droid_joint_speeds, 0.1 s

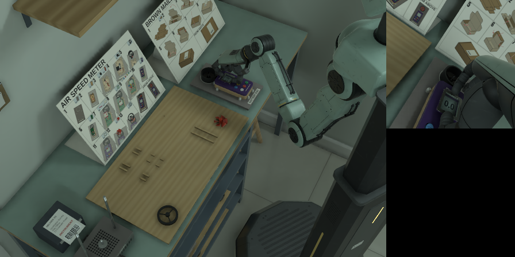R joints 3 10 108 18 -87 -26, 602 59 833, -2 1 -100, 88 47 -1, 24, tips 22 27 129, 23 85 131, 8 54 76, -13 52 68. Torso joints 612. Base. Camera -491 779 2288, 52 -27 -81, -47 -88 -1

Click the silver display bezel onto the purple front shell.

[0.00, 0.00, -0.01, 0.00, 0.01, 0.00, 0.93, 0.000, 0.000, 0.000, 0.000, 0.000, 0.000, 0.000, 0.000, 0.000, 0.000, 0.000, 0.000, 0.000, 0.000, 0.000, 0.00]
